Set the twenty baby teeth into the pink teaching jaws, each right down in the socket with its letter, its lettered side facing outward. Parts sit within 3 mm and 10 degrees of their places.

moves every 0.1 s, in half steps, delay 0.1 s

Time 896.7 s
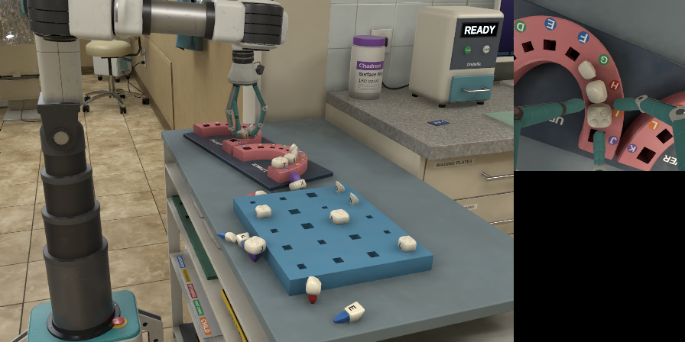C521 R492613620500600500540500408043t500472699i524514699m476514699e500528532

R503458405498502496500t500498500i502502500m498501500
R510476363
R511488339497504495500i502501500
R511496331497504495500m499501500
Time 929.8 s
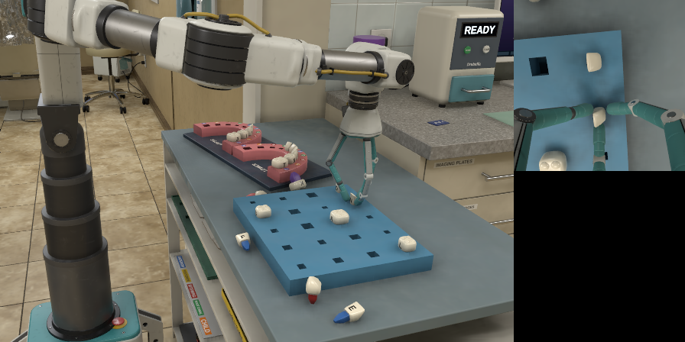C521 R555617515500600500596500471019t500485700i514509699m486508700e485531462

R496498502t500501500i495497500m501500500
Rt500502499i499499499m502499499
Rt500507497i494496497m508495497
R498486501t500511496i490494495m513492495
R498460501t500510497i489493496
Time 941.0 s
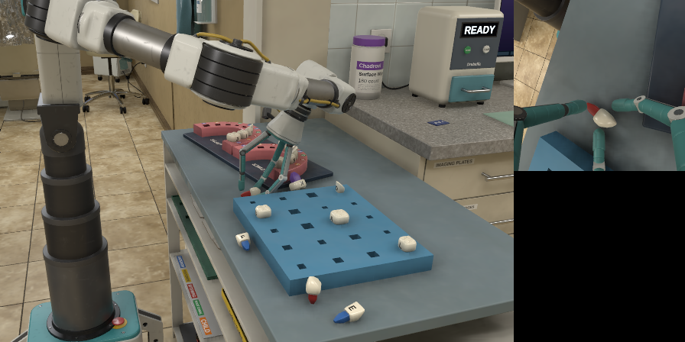C521 R500625539455589493588546513036t500475699i522511699m478511699e488541470

Rt500502500i498501501m502501501
Rt500504500i496500501m504500501
Rt500504500
R496502500t500504500i496499500m504500500
Rt500504500i496499500m505499500
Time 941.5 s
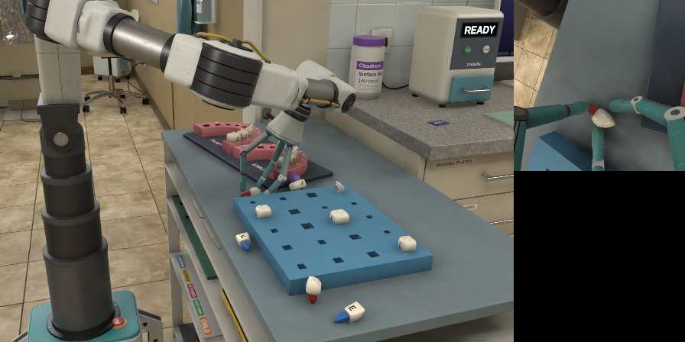C521 R500625539455589493588545513028t500479699i518509699m481509699e488541470

Rt500504500i496499500
Rt500504501i496500501m504500501
Rt500499500i496500501m504499501
Rt500501499i500501500m500501500
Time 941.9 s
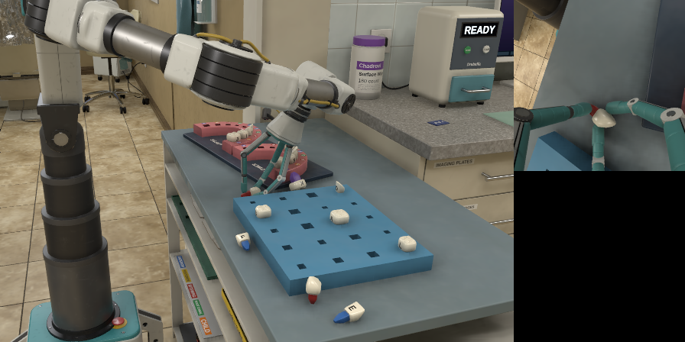C521 R500625539455589493588546513021t500483700i515507699m485507699e488541470

Rt500506498i494498498m507498498
Rt500512497i487494495m513494495
Rt500514495i483492493m518492493
hold
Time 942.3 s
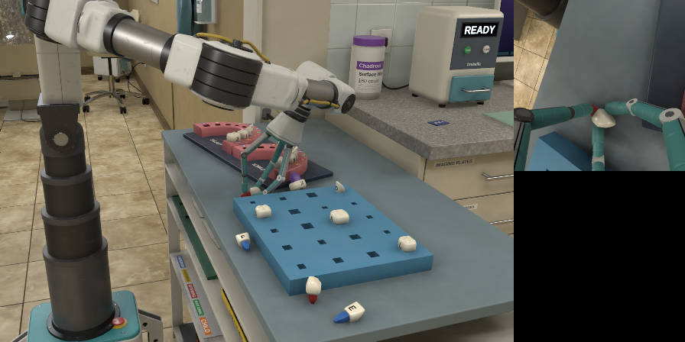C521 R500625539455589493588546513018t500485699i514506699m486507699e488541470

Rt500511496i484493494m517492493
Rt500509498m518491493
Ri483494495
hold
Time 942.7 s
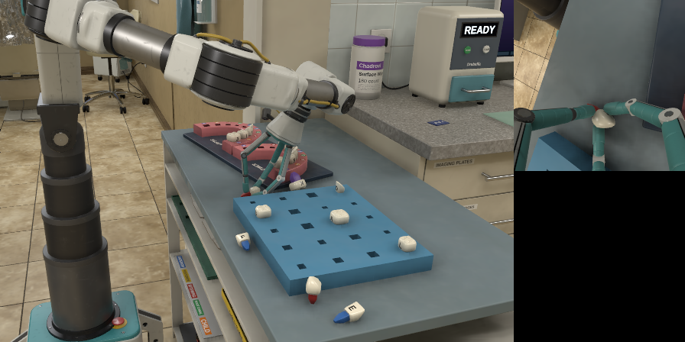C521 R499625539455589493588546513015t500487697i513505698m487507699e488541470

hold
Ri483495494
R498486501
R498464501
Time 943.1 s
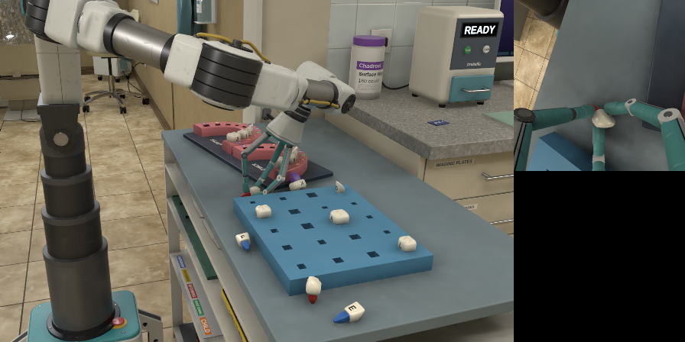C521 R499625539455589493588546513015t500487698i513505699m487507699e488541470

R502436495497502495500i482496494
R505410484493506490500e498454479
R514410463482516480500
R526432438470526469500m518493493
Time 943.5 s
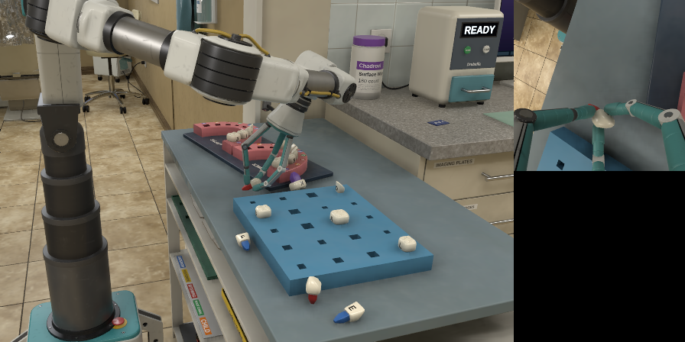C521 R500618538456590493589544512014t500488698i512506699m486506699e487538468

R535460418462536459500
R541480407458540452500
R544490404461542448500
R544496401462542446500
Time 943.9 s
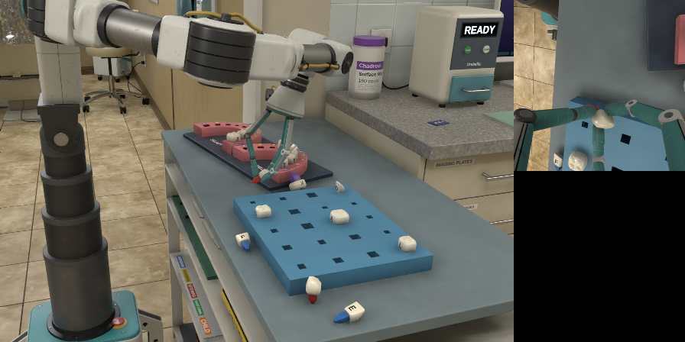C521 R506610526472594482596527490014t500488698i512507699m486507699e485530462

R544498401465544444500
R544498399468544440500t500507498i482495493m519493493
R543498402471542438500
R543498402475540436500
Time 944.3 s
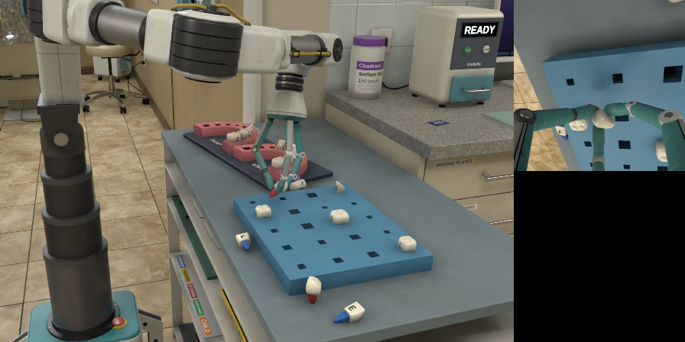C521 R514610509494594467593494464014t500488698i512507699m486507699e480527455

R543500402477540435500i481496494m519494493
R544500401480538433500
R543500402482538433500e463498461
R544500404486534432500t500506498i481496493m519494493e461500462
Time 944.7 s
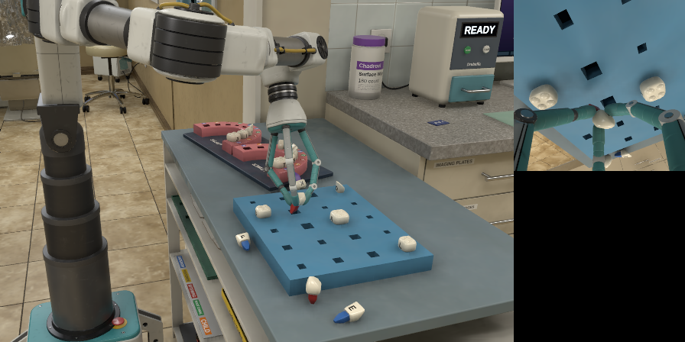C521 R523610492516587453575458449015t500489698i512507699m486507699e474526448

R539502413489530438500e468500470
R532506428492524447500e472504474
R521506450494516463500t500505498m520494493e483506484
Re487508489
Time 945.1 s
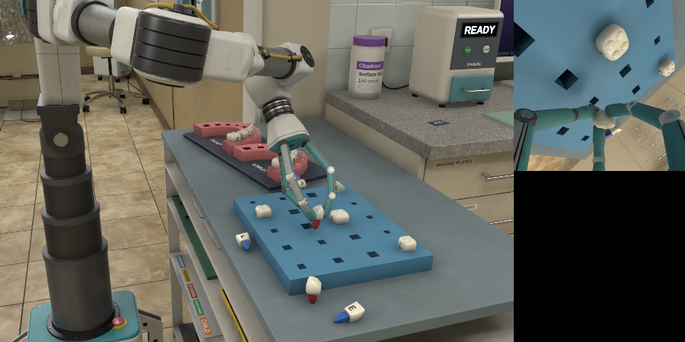C521 R531610476536573441543431442015t500489698i512508699m486508699e468526443

Rm520495493
hold
Ri482496494
hold
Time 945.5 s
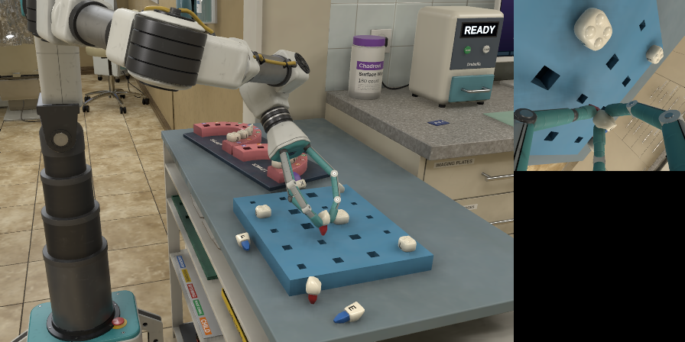C521 R532610473539569439538428442015t500489697i512508699m486508699e468527443

R498498501502502499500t500503499i483497494m519495493
R498500501508506502500t500502500i485497495m517496494
R501506502515510503500t500501500i486497495m516497494
R501512502519512506500i487498496m515497495
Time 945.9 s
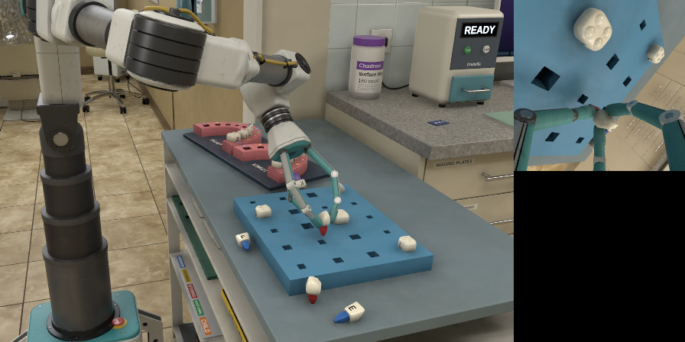C521 R532610473537571440537429440015t500488698i512508699m486508699e468527442

R501518502518512504500t500501500i488498496
R498522501m514497496
R498524501t499500500i491498497m510498497
R498516501503502501500i497499499m503499499
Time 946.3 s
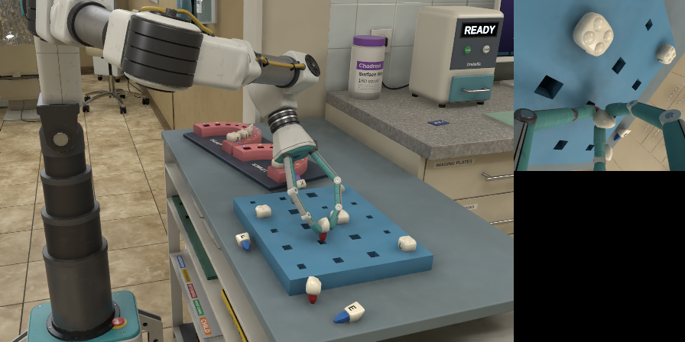C521 R532615473532577444534436432016t500488698i513508699m486508699e467527442

Ri500501500m499500500
R496498502t500499500i501501500m499501500
R496494502t500498500i501501500m499501500
R496492502t500497500i502501500m499501500
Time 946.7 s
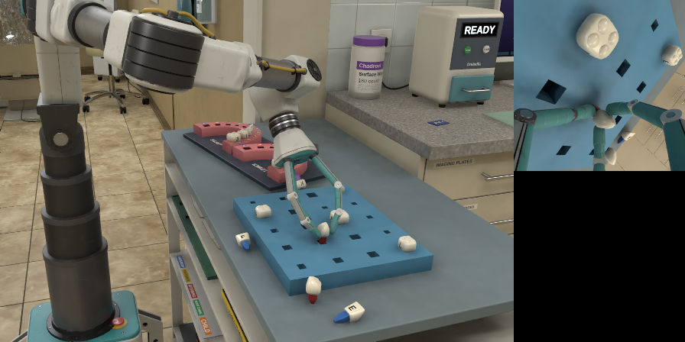C521 R532616473532577445534436431019t500487698i515508699m484509699e467528442

R498492501t500494500i504503500m496503500
R497492499507500505500t500493501m496502500
R498494496516500509500t500494501i503502500m498501500
R501494493526500515500
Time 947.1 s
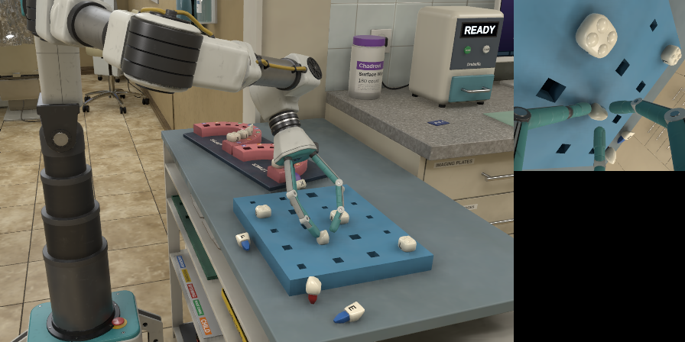C521 R532615473531578446535438430030t500480699i518511699m481511699e466527442

R502496492534498520500t500498500
R503496489538498525500
R506496490542498527500t500497500
R506496490544500526500t500497501
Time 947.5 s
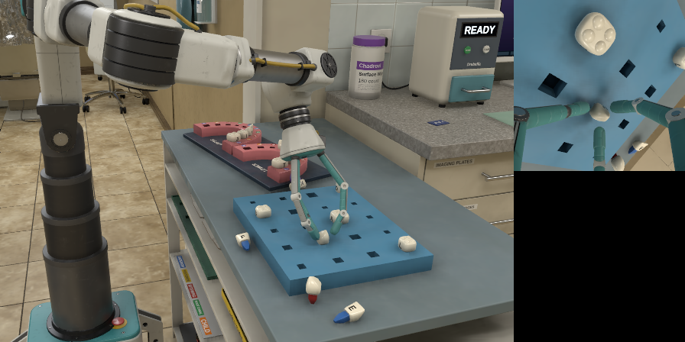C521 R532616473522590461541456421031t500479699i519511699m481511699e461526437

R506498490544500526500m499500500
R506498490543500525500
R505498488542500523500
R504498491535500520500t500501500
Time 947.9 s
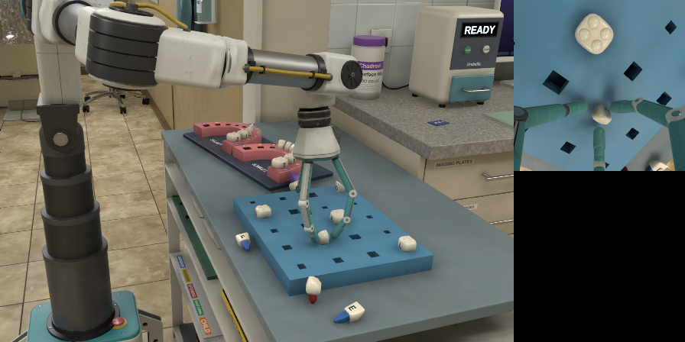C521 R532617473508598484546482413033t500476700i519511699m480511699e456525434

R503498494528500514500
R501498497518500508500
hold
hold
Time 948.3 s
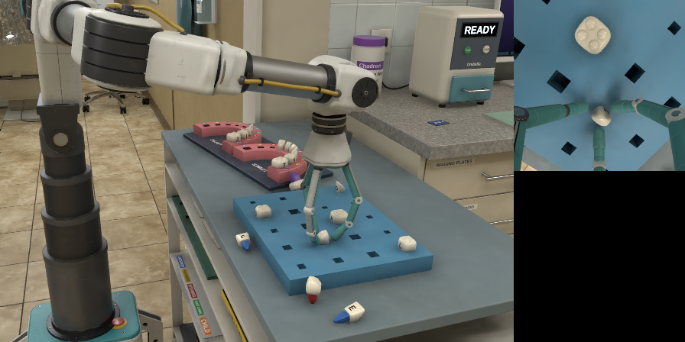C521 R533617472501600499547499412032t500477700i519511699m480511699e455525433

hold
R498496501
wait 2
R498498501500516500500
R499498498500534500500
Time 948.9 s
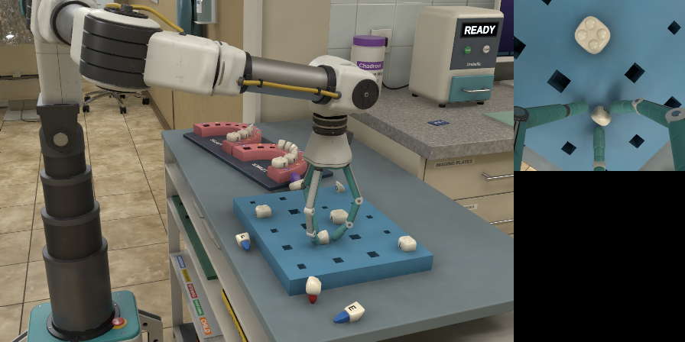C521 R533617472500600500546500411032t500477700i519511699m480511699e454525433

R499498498500546500500
R499498498500546500500t500503500i499499500m502499500
R499498498500534500500t500505500i497498500m504498500
Rt500505500
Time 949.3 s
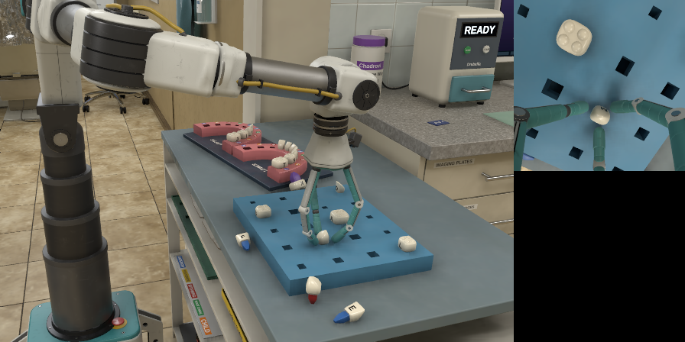C521 R533617472500600500526500403030t500479700i519511699m481511699e454525433

Rt500505500i497498500m504498500
Rt500505500i497498500m504498500
Rt500506500i497498500m504498500
Rt500500499i497498500m504498500
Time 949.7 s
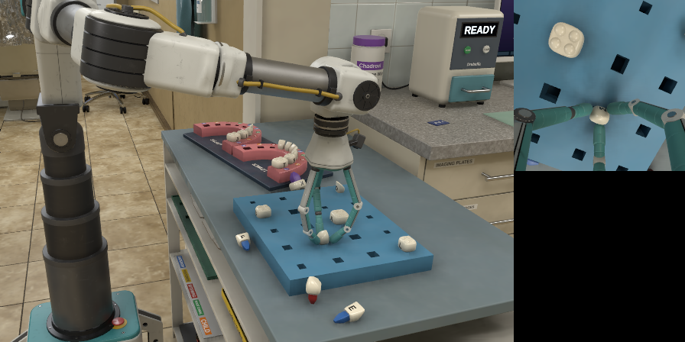C521 R533617472500600500520500402020t500484700i515509699m486508699e454525433

Rt500499499i496498500m499500500
Rt500506498i496498499m504497498
Rt500512497i491495497m510494496
Rt500512497i491495496m512494496
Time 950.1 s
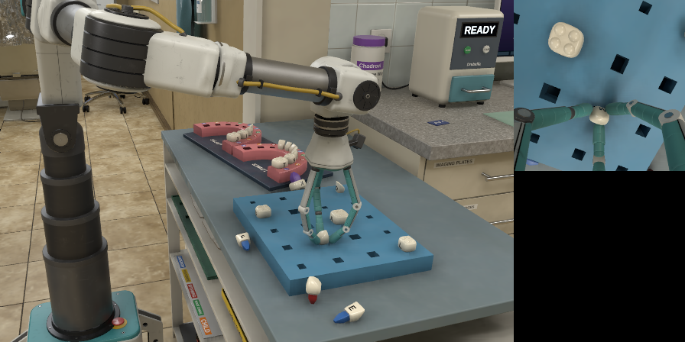C521 R533617472500600500520500402018t500485699i513508699m486508699e454525433

Ri491494496
Ri490494496m512493496
hold
Rt500510497
Rm513492495
Ri489494496
R498484501t500511497
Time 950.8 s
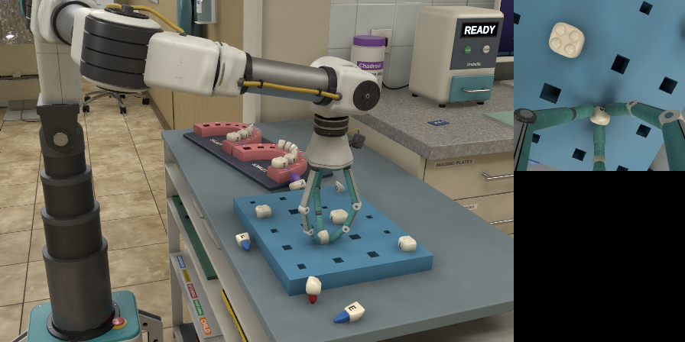C521 R533617472500600500520500402017t500486699i513508699m487508699e454525433

R496458502m514492495
R496428509500498500500i488493495
R493402524500494500500
R486406558500486500500m515491494
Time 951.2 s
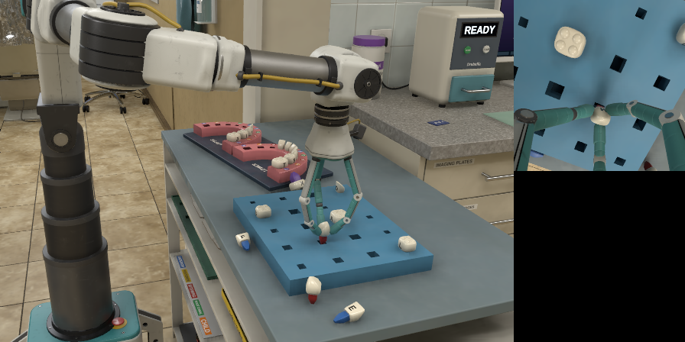C521 R533611472500600500520500402016t500487699i513508699m487508699e454525433

R479430604500474500500t500511497i487492495m515490494e530490518
R471462640498464501500e549494533
R468482665498460501500t500512496i486492494m516490494e566498546
R468492672498458501500e572498554
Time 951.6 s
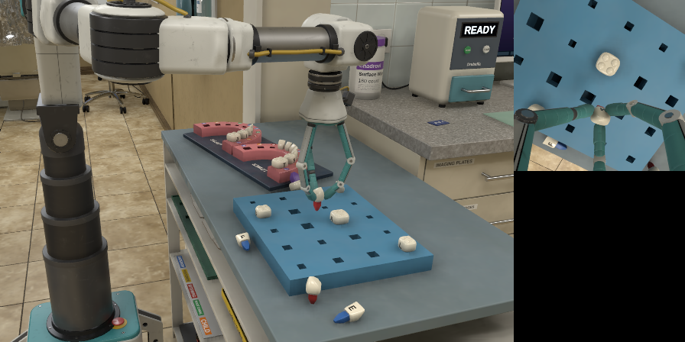C521 R530600491500600500537500407016t500487699i513508699m487508699e460523436

R464496674500456500500
R464496674500456500500
R464498674500456500500
R465498676500456500500
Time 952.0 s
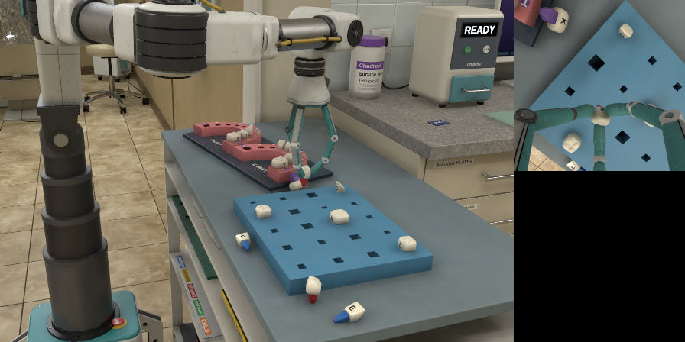C521 R526600515500600499555499417016t500487699i512508699m487508699e470523444

R465498676503456501500
R464498674503456501500
R466496673502456499500e574502621
R466496673502456499500
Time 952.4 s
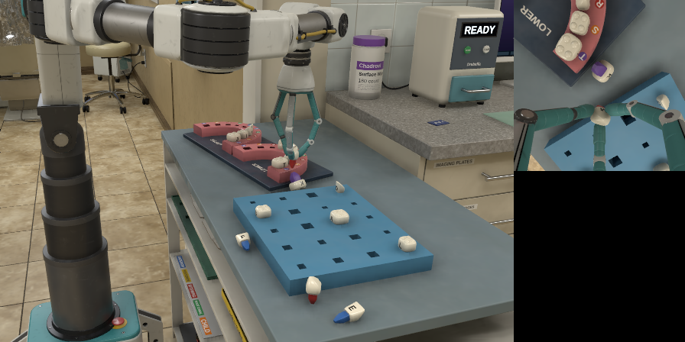C521 R522600546500600500576500434016t500487699i512508699m487508699e487524465

R465496676502458499500
R464498674500458500500
R464498674500456500500
R467500670500458500500
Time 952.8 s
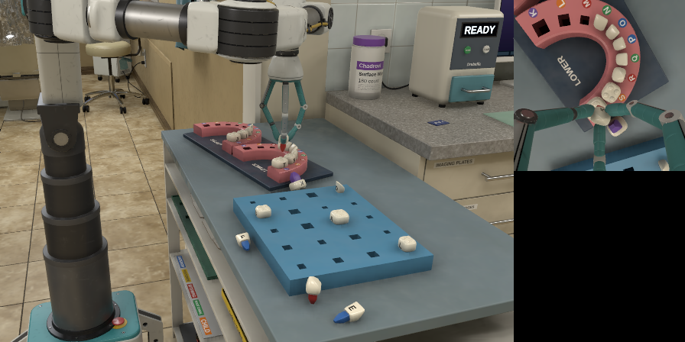C521 R517600574500600499589500454016t500487699i512508699m487508699e498525488

R467504663502458499500
R471516636502466499500
R478532594502476499500
R486538551
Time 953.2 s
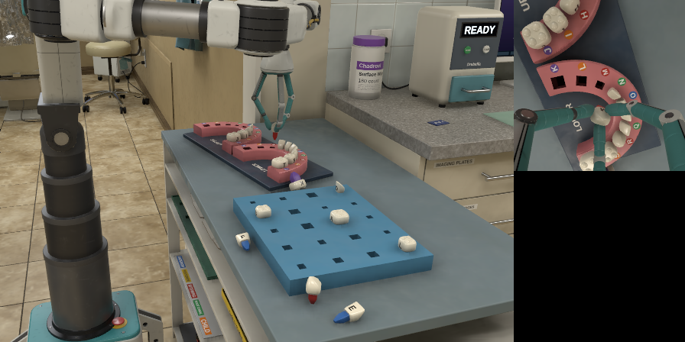C521 R514602595500600499596500471016t500487699i512508699m487508699e501526506

R493528522502494499500
hold
hold
hold
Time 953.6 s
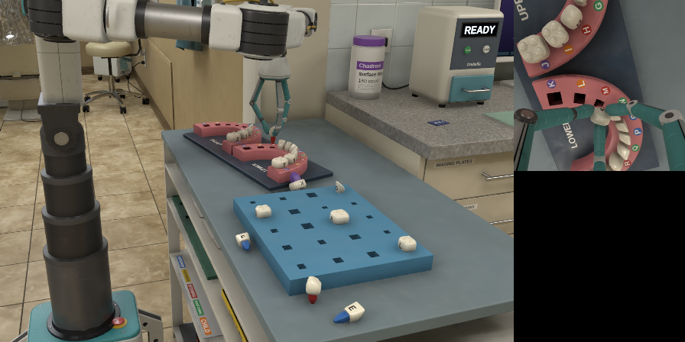C521 R513606599500600500597500475016t500487699i512508699m487508699e501528511

Ri485493494m517489493
R496500502499500498500
R495510503497502499500
R491520505496504497500m516490493
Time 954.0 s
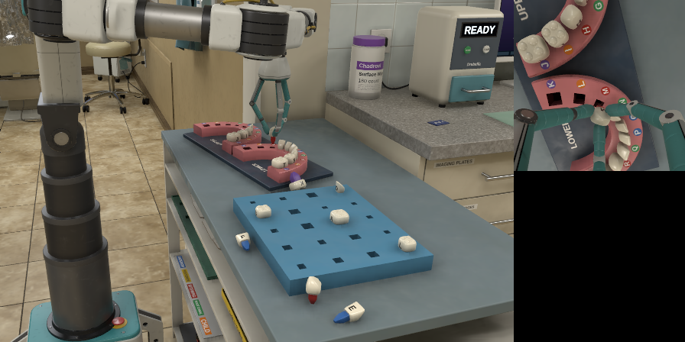C521 R513606599501600500597500475016t500487699i512508699m486508699e501528511

R493530504
R495532503
R496532500e500510504
R497530499500500500500t500508497i489494496m513493495
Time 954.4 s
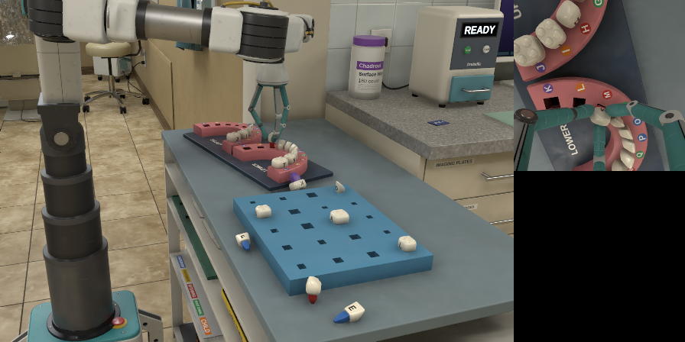C521 R513612600501600498596498474016t500487699i512508699m486508699e501531513

R498522501t500503499i496498499m504497499
R496514502t500499500i501500500m499500500
Rt500499500i501501500m499500500
Rt500498500i501501500m499501500
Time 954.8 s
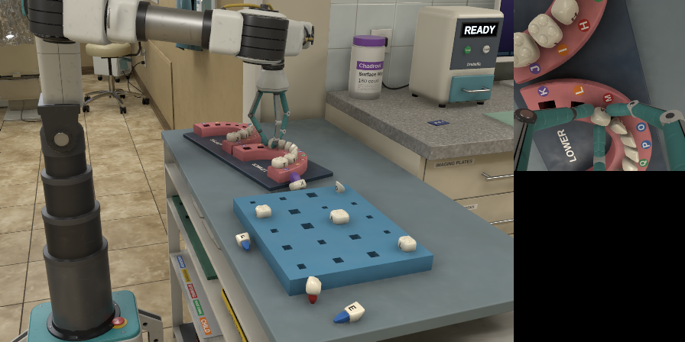C521 R512615600501600498596499474019t500486699i513509699m485509700e501531513

Rt500498500i502501500m498501500
Rt500493500i505503500m495503500
Rt500493500i506503500m495503500
Rt500494500i504501500m497502500
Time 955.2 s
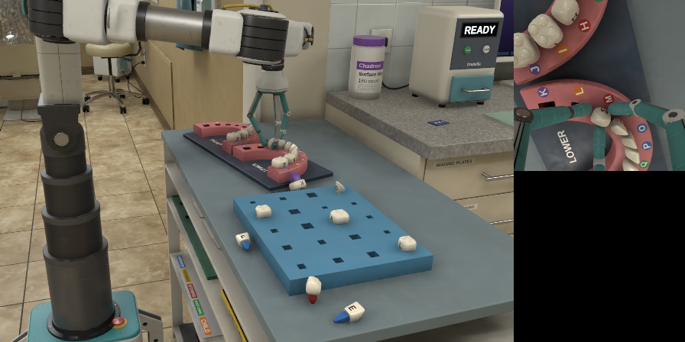C521 R512615600501600499596499474030t500479699i518512699m480511700e501531513

hold
R498484501
R497462499
R509448479500510500500
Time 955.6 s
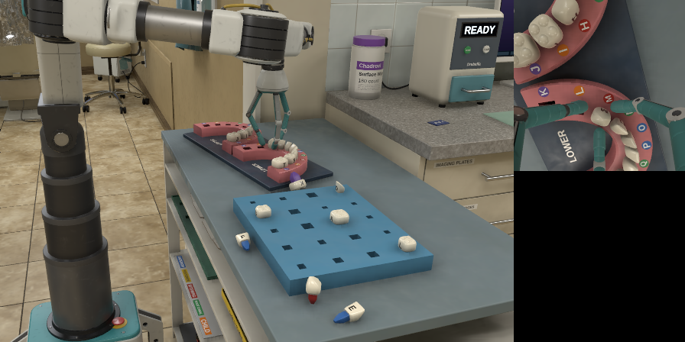C521 R512613600501600498596499474034t500477699i520512699m479512700e501531513

R524452444500526500500
R544466404500542500500t500496500i504502500m497501500
R557480374500556500500
R565490358502562499500t500497500
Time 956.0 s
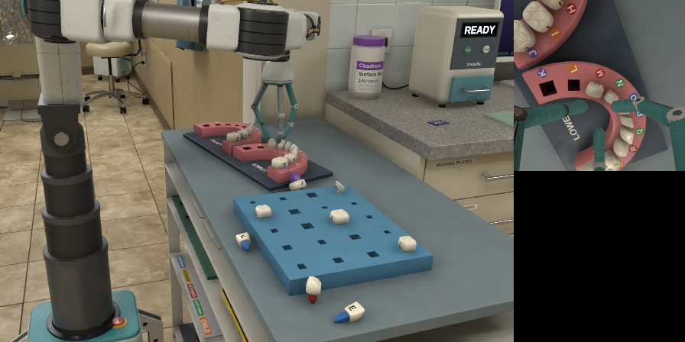C521 R518607588501600499590499457039t500474699i522513699m477513700e501528501

R566496353502566499500m499501500
R568498352500566500500
R568496352500566500500
R568496352500566500500
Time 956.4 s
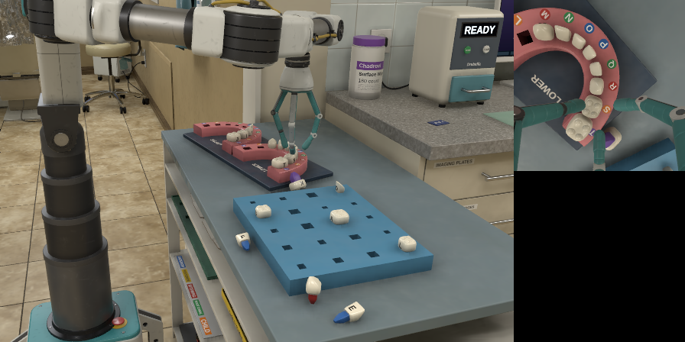C521 R527607567501600499572499431041t500473699i524514699m477513700e497527486

R568496352499566498500
R567498350499566498500e460490413
R568498352499566498500e460490422
R568498352500566500500
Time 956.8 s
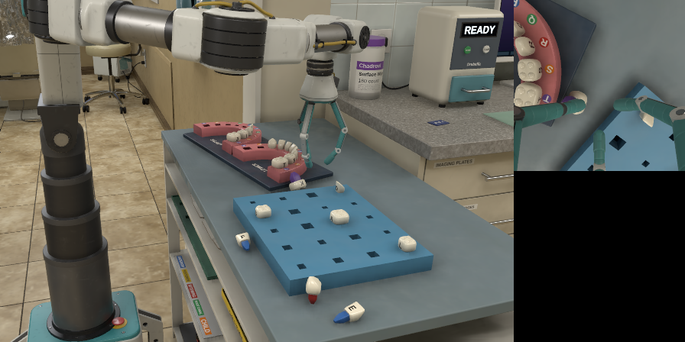C521 R538607543501600499543499410041t500473699i524514699m477514700e490527470

R568496352500566500500
R568496352500566500500
R566496353499566498500
R566496353499566498500
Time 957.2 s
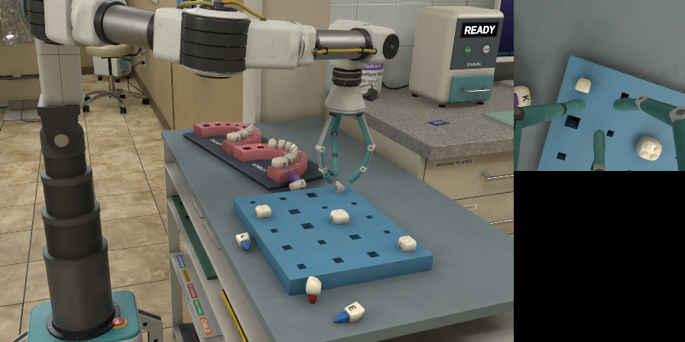C521 R550607516500600500503500400041t500473699i524514699m477514700e483526458

R565496351499566498500
R567496350499566498500
R568496352499566498500
R565496356499566498500
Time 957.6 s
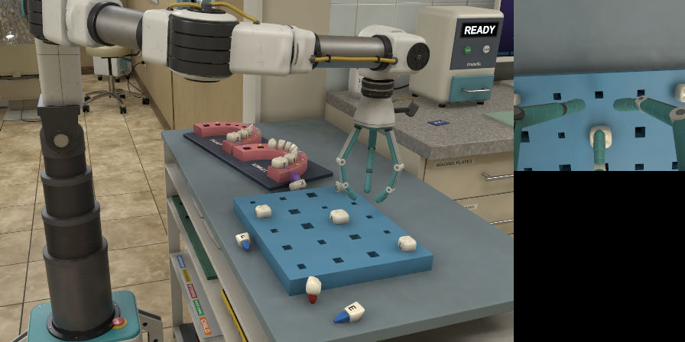C521 R559607495500600500471500404041t500473699i524514699m477514700e480526455

R562498362500562500500
R553498379499554498500
R541498403499542498500
R527496436499530498500
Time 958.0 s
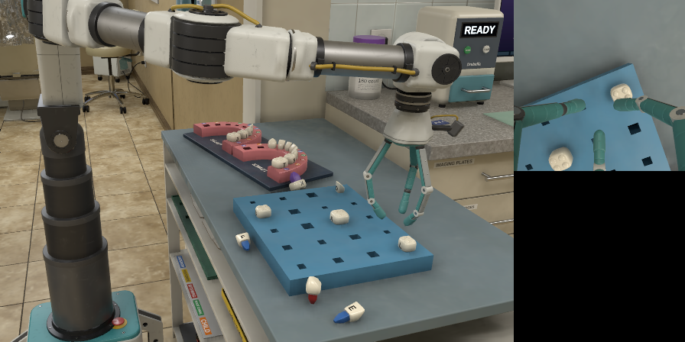C521 R569607473499600500442500419041t500473699i524514699m477514700e480527455

R513496466
hold
hold
hold
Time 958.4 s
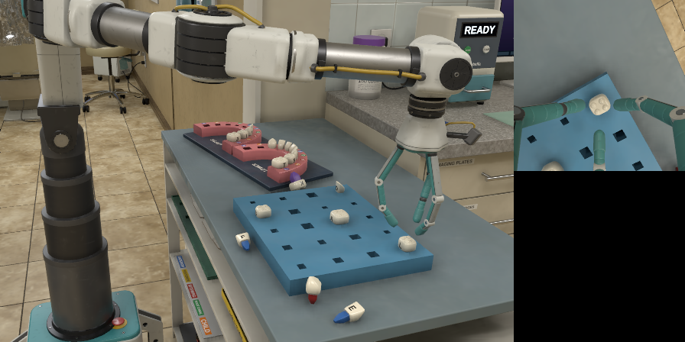C521 R571607467500600500434500425041t500473699i524514699m477514700e482527457

hold
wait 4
R496514502
R496532502500502500500
R496546502
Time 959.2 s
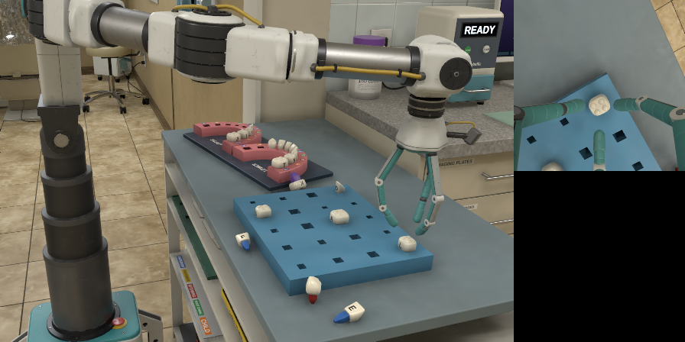C521 R572607467500600500434500425041t500473699i524514699m477514700e482527457

R497548504t500503500i498499500m503498500
R496538502t500505500i496498500m505497500
R496524502t500505500
R496512502t500505500i496498500m505497500
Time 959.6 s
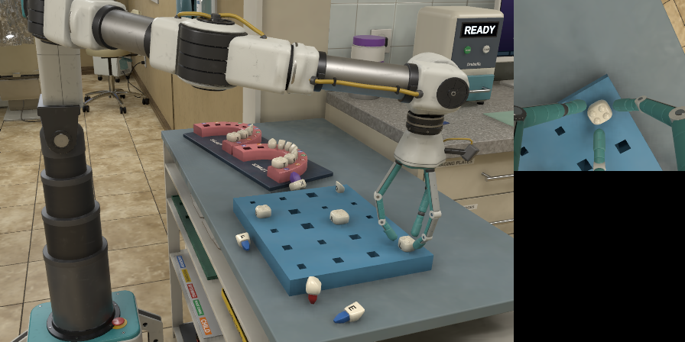C521 R572615467500600500433500426036t500476699i522513699m479512700e482530458

Rt500505500i496498500m505497500
Rt500505500i497498500m505497500
Rt500501500i501500500m501500500
Rt500504498i495497498m506496497
